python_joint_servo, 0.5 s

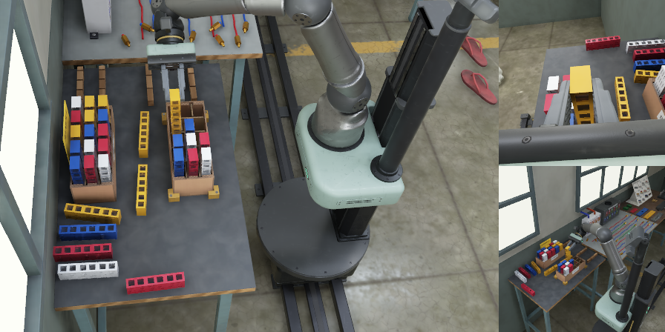R joints -21 25 -47 104 71 103 49, 501 70 1051, -1 91 -42, 100 0 -2, 22. Torso joints 409. Base. Camera 562 994 2093, -16 -56 -81, -98 15 9
arm.servo_j([-0.366, 0.432, -0.817, 1.814, 1.242, 1.805, 0.854])
arm.gripper.move(0.022)
torso.move(0.409)
base.move(0.000, 0.000, 0.000)

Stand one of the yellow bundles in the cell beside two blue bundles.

arm.servo_j([-0.326, 0.525, -0.772, 1.883, 1.263, 1.762, 0.708])
arm.gripper.move(0.016)
